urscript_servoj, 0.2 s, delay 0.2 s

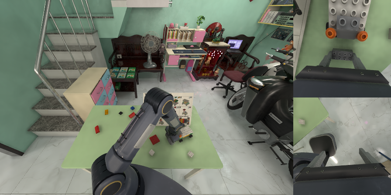R joints 10 -17 -27 115 -25 69 -24, 221 -442 1014, 0 1 -100, -10 -99 -1, 110. L joints -33 63 -13 98 -14 29 -5, 437 5 739, 1 0 -100, -69 -72 -1, 63. Torso joints 486. Base. Camera 48 32 1506, 67 30 -68, 40 -91 0
servoj([0.1723, -0.2918, -0.4660, 2.0037, -0.4311, 1.2127, -0.4160]) # right
rq_move(0) # right
servoj([-0.5698, 1.1052, -0.2230, 1.7023, -0.2479, 0.5086, -0.0891]) # left
rq_move(110) # left
set_torso([0.486])
set_base([0.000, 0.000, 0.0000])

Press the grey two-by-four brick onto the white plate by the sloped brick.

servoj([-0.5863, 1.0326, -0.2179, 1.7154, -0.2445, 0.5706, -0.0930]) # left
rq_move(137) # left
set_base([0.000, 0.000, -0.0003])
